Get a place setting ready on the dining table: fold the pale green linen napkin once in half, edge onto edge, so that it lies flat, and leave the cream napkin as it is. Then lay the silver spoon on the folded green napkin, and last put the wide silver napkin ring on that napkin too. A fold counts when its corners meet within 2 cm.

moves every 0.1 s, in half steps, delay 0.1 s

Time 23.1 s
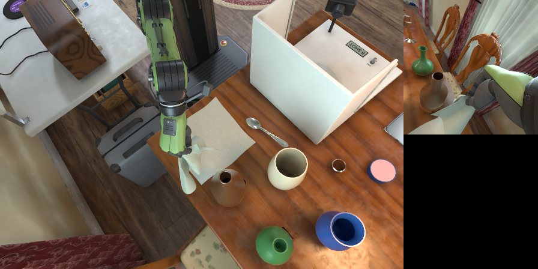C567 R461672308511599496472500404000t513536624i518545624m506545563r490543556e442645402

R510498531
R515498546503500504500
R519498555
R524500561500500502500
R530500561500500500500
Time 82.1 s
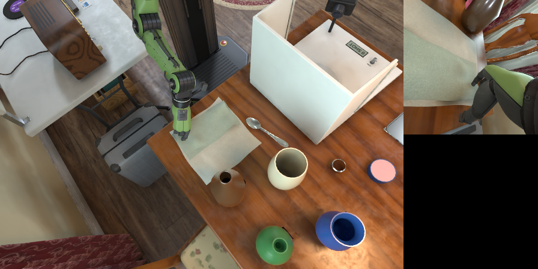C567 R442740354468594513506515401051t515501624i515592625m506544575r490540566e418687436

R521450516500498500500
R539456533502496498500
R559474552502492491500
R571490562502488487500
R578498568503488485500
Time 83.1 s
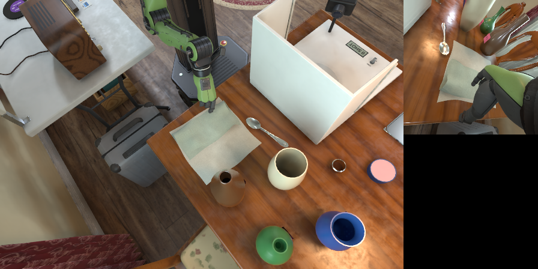C567 R470729378483598512522516404051t515501624i515592625m506544575r490540566e425696449

R534526526502496489500
R518540509
R511540496502498498500
R511532492
R508524490
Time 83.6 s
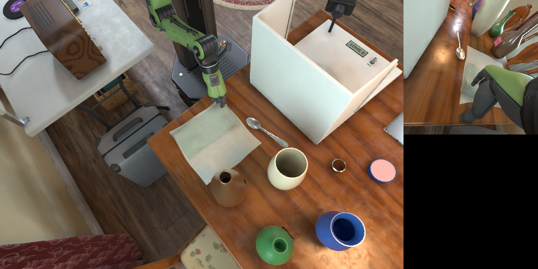C567 R479736384491599514527516405051t515501624i515592625m506544575r490540566e429698455

R507520493500500498500
R503512495
R502500498
R500480498
R500460500498500500500
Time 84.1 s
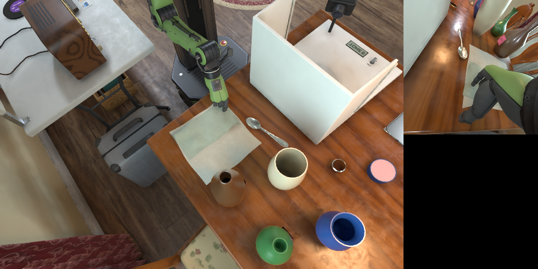C567 R480740382491599514528516405051t515501624i515592625m506544575r490540566e431698455

R500442498494498499500
R497434494487496498500
R496438491481494496500
R494450489478494492500
R496464491480494494500
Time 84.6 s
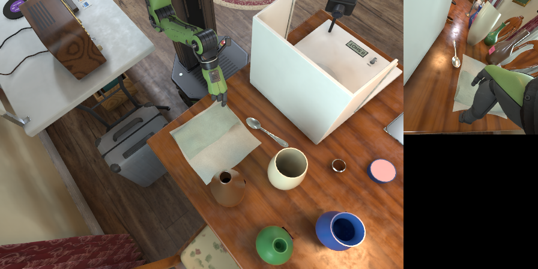C567 R480725381493600504530506405051t515501624i515592625m506544575r490540566e428697454

R497476493487496494500
R499488496493498497500
hold
hold
hold
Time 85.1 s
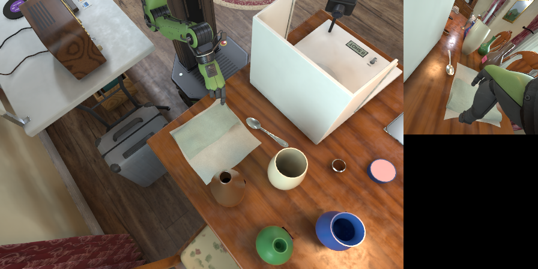C567 R479720379497600494533495406051t515501624i515592625m506544575r490540566e424697454

hold
R500502500
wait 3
R485504485501502506500
R470510469502504512500
R454514452503508518500
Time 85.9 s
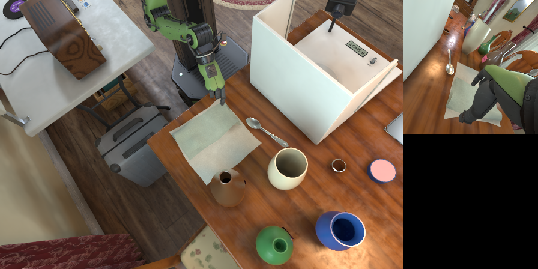C567 R478720378495600494533496406051t515501624i515592625m506544575r490540566e424697454

R442516440506510521500
R436516433508512523500
R434518431510514522500
R432518430510514520500
R432518430510514519500
